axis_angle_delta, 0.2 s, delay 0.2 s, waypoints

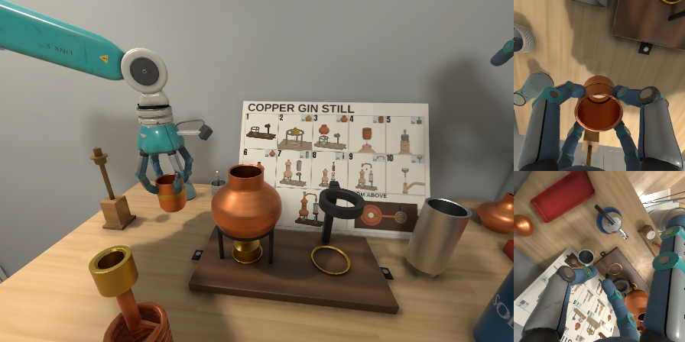R 500 -100 331, -1 0 -100, -51 86 0, 13, tips 0 -13 123, 95 0 110, 0 13 123, -96 0 109. L 400 420 115, 1 -1 -100, -16 -99 0, 49, tips 0 31 123, 32 0 123, 0 -32 123, -31 0 123. Base. Head 32 24. Camera 155 49 323, 77 48 -41, 53 -85 0

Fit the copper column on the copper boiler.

right position: 0.0 0.0 0.0; gripper: 1.2; thumb: 0.0 0.0 0.0; index: 0.2 0.0 -0.2; middle: 0.0 0.0 0.0; ring: 0.1 0.0 0.1
left position: 0.2 -8.1 11.2; rotation: -0.31 0.40 -0.86 0.4; gripper: 3.4; thumb: 0.0 -1.1 -0.4; index: -1.7 0.0 -0.6; middle: 0.0 1.6 -0.5; ring: 1.6 0.0 -0.6
base: 0.0 0.0 0.0
head: -0.3 0.0
